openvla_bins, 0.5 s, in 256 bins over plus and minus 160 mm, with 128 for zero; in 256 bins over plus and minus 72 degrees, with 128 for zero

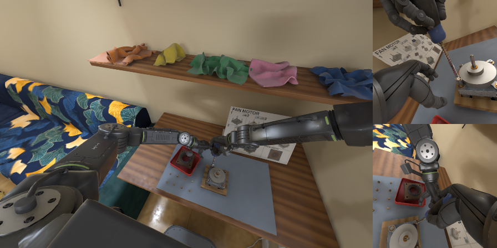R 136 132 588, -7 78 62, -51 -56 66, 16, tips 12 24 104, 20 49 105, 3 56 105, -9 36 47, -18 35 43. L 119 177 705, 28 79 55, -93 36 -5, 49, tips 13 -8 104, 20 -70 106, 5 -70 105, -8 -34 55, -18 -33 50. Base. Camera 754, 0 -70 -71

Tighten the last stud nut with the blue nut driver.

128 128 128 128 139 139 3 128 128 128 128 128 128 128 128 128 128 128 128 128 128 128 128 128 128 128 128 128 157 128 128 128 128 128 128 128 128 128 128 128 128 128 128 128 128 128 128
